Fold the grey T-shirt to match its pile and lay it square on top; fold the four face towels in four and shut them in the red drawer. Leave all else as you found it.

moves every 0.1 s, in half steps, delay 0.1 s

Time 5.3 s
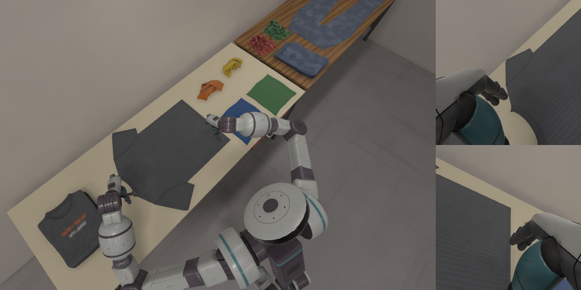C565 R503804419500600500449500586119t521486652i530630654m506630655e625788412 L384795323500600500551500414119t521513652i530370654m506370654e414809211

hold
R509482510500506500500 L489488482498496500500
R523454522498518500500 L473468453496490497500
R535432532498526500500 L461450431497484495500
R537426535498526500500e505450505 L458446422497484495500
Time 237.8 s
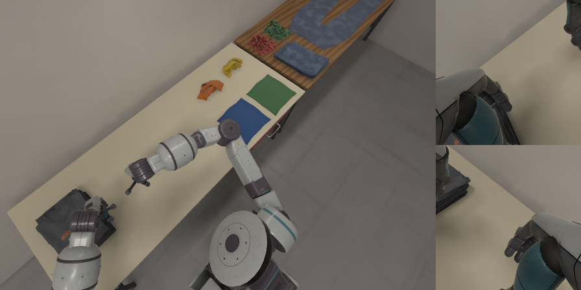C565 R414778333514599490422517560059t521518653i530598655m506598654e520745383 L378778293512598487566483427060t521482653i530401655m506402655e389748168

B495458500
B495457500
B495457501
B495457501
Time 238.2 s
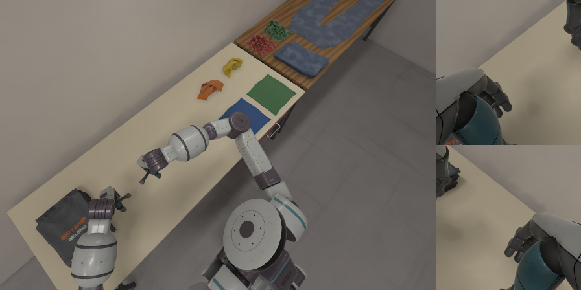C565 R427778344514599490422517560059t521518653i530598655m506598654e533745394 L391778304512598487566482427060t521482653i530401655m506402655e402748179

B495457500
B495456500
B495456500
B495456500
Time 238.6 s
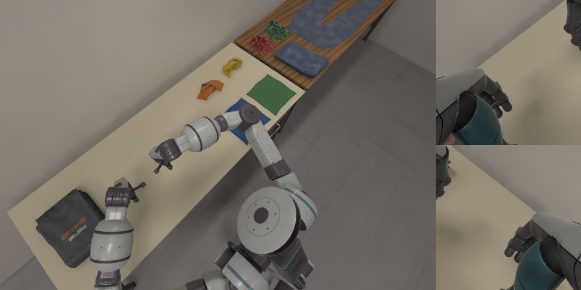C565 R440778355514599490422517560059t521518653i530598655m506598654e547745406 L404778316512598487566483427060t521482653i530401655m506402655e416748190

B495456500
B495456501
B495456501
B495456500
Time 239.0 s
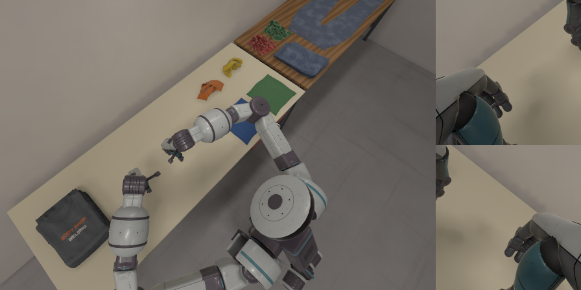C565 R454778367514599490422517560059t521518653i530598655m506598654e560745418 L418778327512598487566482427060t521482653i530401655m506402655e429748202

B495456500
B495456500
B494457500
B494457500
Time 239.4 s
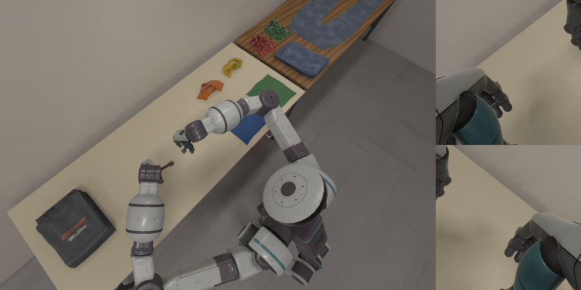C565 R468778379514599490422517560059t521518653i530598655m506598654e574745430 L432778339512598487566483427060t521482653i530401655m506402655e443748214

B495457501
B496458501
B495458500
B495459500
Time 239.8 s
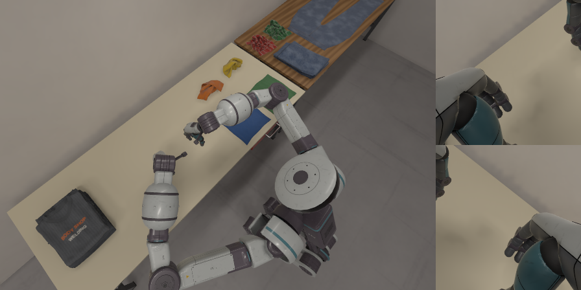C565 R481778390514599490422517560059t521518653i530598655m506598654e587745441 L445778350512598487566483427060t521482653i530401655m506402655e457748225

B495459500
B495460500
B495460500
B496461501
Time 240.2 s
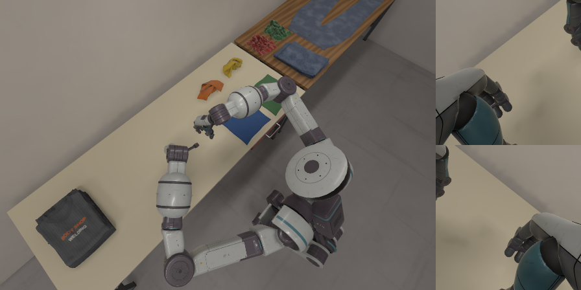C565 R494778401514599490422517560059t521518653i530598655m506598654e600745452 L458778361512598487566483427060t521482653i530401655m506402655e470748236

B496462501
B496463500
B495464500
B496465500
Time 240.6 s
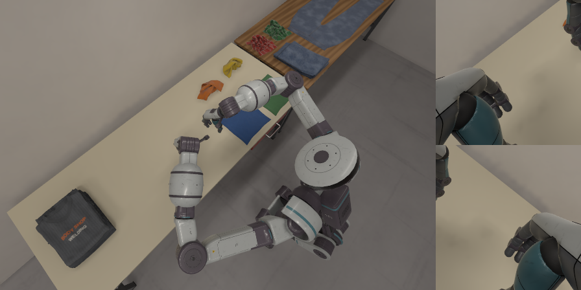C565 R505778411514599490422517560059t521518653i530598655m506598654e612745462 L469778371512598487566482427060t521482653i530401655m506402655e482748246

B496465500
B496466500
B496467500
B496469500
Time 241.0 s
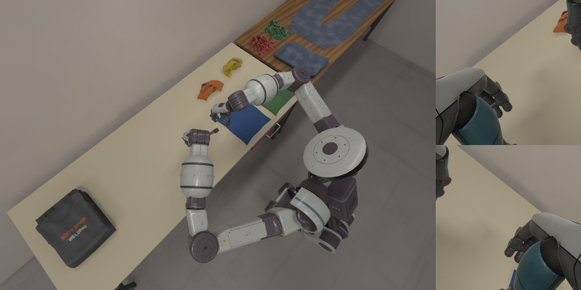C565 R516778420514599490422517560059t521518653i530598655m506598654e623745471 L480778380512598487566482427060t521482653i530401655m506402655e493748255

B497470500
B497471501
B497472501
B496473500
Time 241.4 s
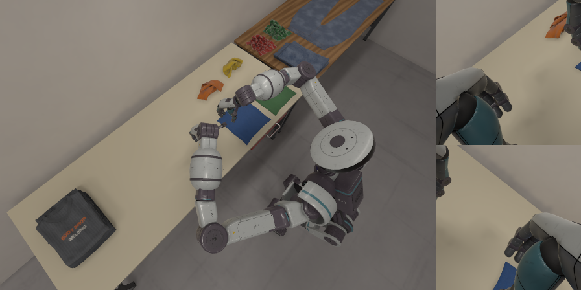C565 R525778428514599490422517560059t521518653i530598655m506598654e632745480 L489778388512598487567483427060t521482653i530401655m506402655e502748263

B497474500
B497476500
B497477500
B497479500
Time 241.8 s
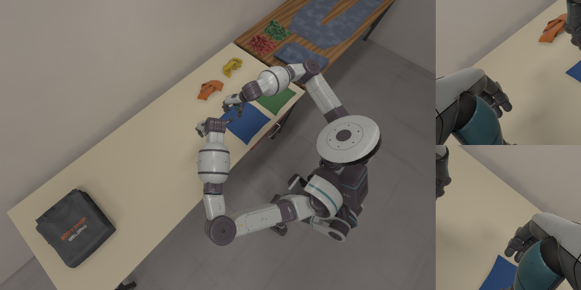C565 R534778435514599490422517560059t521518653i530598655m506598654e640745487 L497778395512598487567483427060t521482653i530401655m506402655e510748270

B498480500
B498481500
B498482500
B498484500
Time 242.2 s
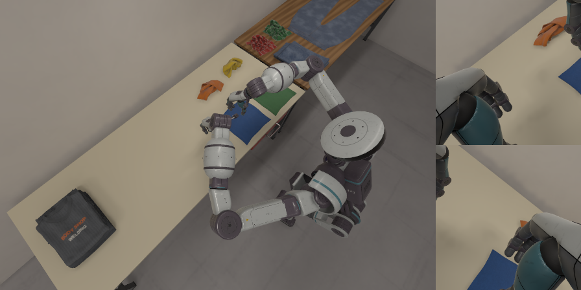C565 R540778440514599490422517560059t521518653i530598655m506598654e646745492 L504778400512598487567483427060t521482653i530401655m506402655e517748276

B498486500
B499487500
B499488501
B499490500
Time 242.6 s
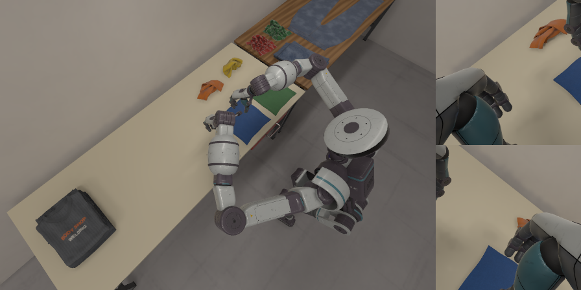C565 R544778444514599490422517560059t521518653i530598655m506598654e651745496 L508778404512598487567483427060t521482653i530401655m506402655e521748280

B499492500
B499493500
B499495500
B499496500
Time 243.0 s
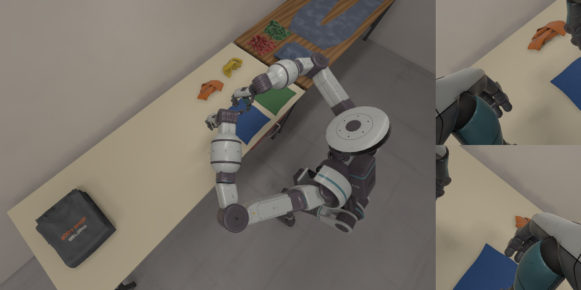C565 R546778446514599490422517560059t521518653i530598655m506598654e654745499 L510778406512598487567483428060t521482653i530401655m506402655e524748282

hold
hold
hold
R526512514502500502500 L522512512502500500500
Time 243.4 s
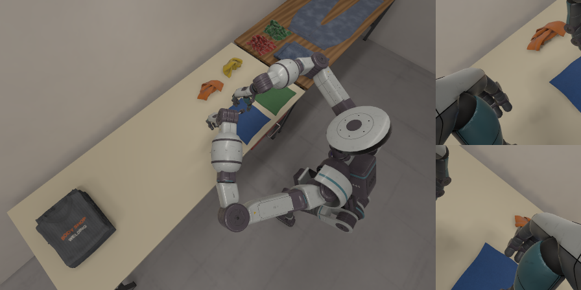C565 R547778446514599490422517560059t521518653i530598655m506598654e655745499 L511778407512598487567483428060t521482653i530401655m506402655e525748283

R554522531502502502500 L546526526504500503500
R572532544502502502500 L563534537
R570532542501502504500 L563534537501498504500
R564538539503502505500e576520531 L557538534504498503500e494498523
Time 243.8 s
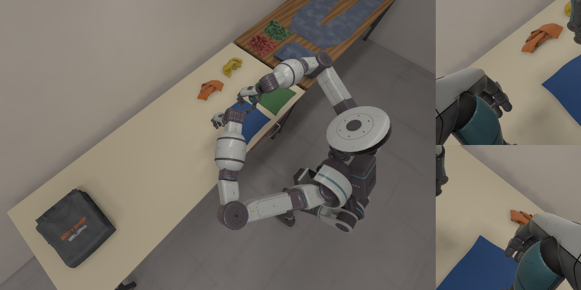C565 R557783452512599491422515561059t521518653i530598655m506598654e664748504 L520783412510599489567485427060t521482653i530401655m506402655e524749285

R561542535504502503500 L554542529504498503500
R559544534504502503500 L554544529506500503500
R559548534502502502500 L556548530504500503500
R557552534502502502500 L554552529504500503500
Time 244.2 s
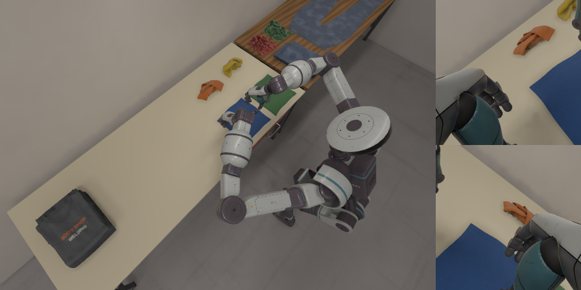C565 R570791459508599494422510562059t521518653i530598655m506598654e679754510 L531792418508599492568489428060t521482653i530401655m506402655e523750290

R556554532502502502500e570528516 L552552529504498503500e492508533
R552558529504502503500e571526514 L550556527506498503500e494510536
R550560527504502503500i500499500m500499500 L549556524505498505500t500499500i500501500m500501500
R547564524503502505500 L547560522505500505500
